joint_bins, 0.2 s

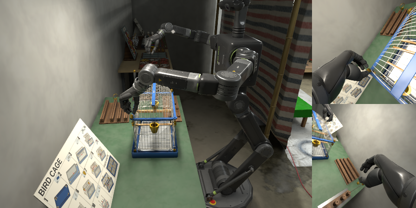R joints 83 75 -66 105 104 -50 -13, 492 -291 375, 26 22 -94, 72 60 35, 17, tips 15 31 124, 24 63 125, 7 63 125, -10 41 65, -21 39 60. L joints 86 62 -80 78 93 -60 -11, 567 380 264, 0 0 -100, -90 43 0, 7, tips 15 -37 125, 24 -58 126, 6 -59 125, -10 -40 66, -21 -39 60. Torso joints 378. Base. Camera 443 1301 752, 1 -90 -44, -100 0 -2

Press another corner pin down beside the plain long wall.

128 128 128 128 128 128 128 45 128 128 128 128 128 128 128 128 128 128 128 128 128 128 128 128 128 128 128 128 128 128 0 128 125 128 128 131 128 128 131 128 128 128 128 128 128 128 128 128 128 128
